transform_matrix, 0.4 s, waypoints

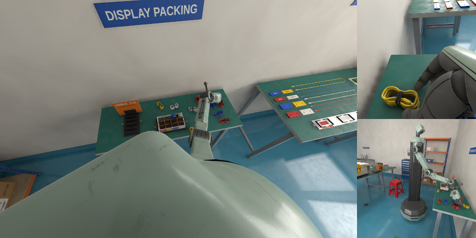R 705 477 808, 29 55 -78, 83 -55 -9, 24, tips 20 26 149, 19 87 150, 8 52 89, -13 49 79. Base. Head 56 59. Camera 68 57 1597, 29 43 -85, 83 -56 0
matrix: 0.480 0.830 0.285 0.705 0.625 -0.551 0.553 0.477 0.616 -0.087 -0.783 0.808; gripper: 0.024; thumb: 0.020 0.026 0.149; index: 0.019 0.087 0.150; middle: 0.008 0.052 0.089; ring: -0.013 0.049 0.079
base: 0.000 0.000 0.000
head: 0.972 1.024

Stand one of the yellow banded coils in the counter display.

matrix: 0.473 0.835 0.280 0.707 0.631 -0.543 0.555 0.480 0.615 -0.086 -0.784 0.805; gripper: 0.013; thumb: 0.020 0.034 0.149; index: 0.021 0.076 0.150; ring: -0.013 0.049 0.080
head: 0.971 1.024
